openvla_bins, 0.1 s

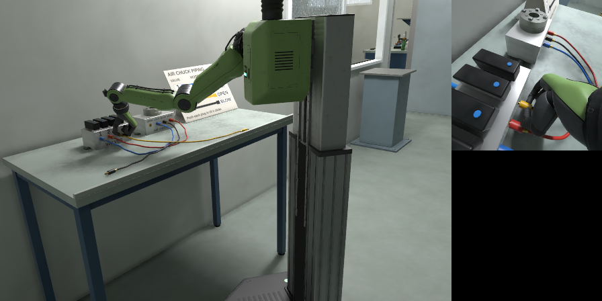R -465 -58 1620, -44 87 23, 63 12 77, 1, tips 16 35 105, 18 58 108, 6 45 62, -10 43 56. Base. Camera 1343, -4 -95 -32

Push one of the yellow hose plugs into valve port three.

127 128 129 127 128 128 0 128 128 128 128 128 128 128 128 128 128 128 128 128 128 128
